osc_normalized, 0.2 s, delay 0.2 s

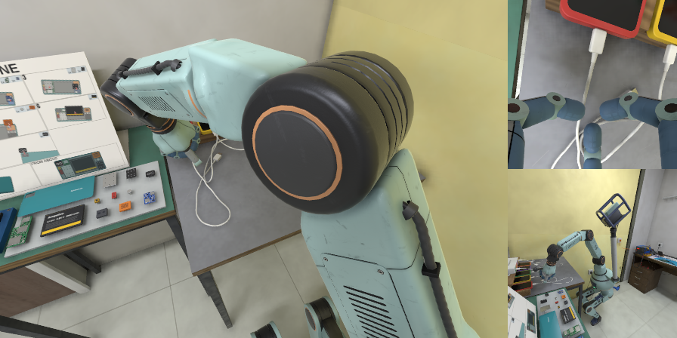R 573 165 49, 26 -27 -93, -28 -94 19, 17, tips 0 -17 133, 14 8 133, -14 9 133. Base. Head -22 47. Camera 96 179 466, 63 -26 -73, -38 -92 0

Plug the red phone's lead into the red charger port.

[0.002, -0.061, -0.065, 0.000, 0.000, 0.000, 0.75, 0.000, 0.000, 0.000, 0.000, 0.000, 0.000, 0.000, 0.000, 0.000, 0.000, 0.000, 0.000, 0.000, 0.000]
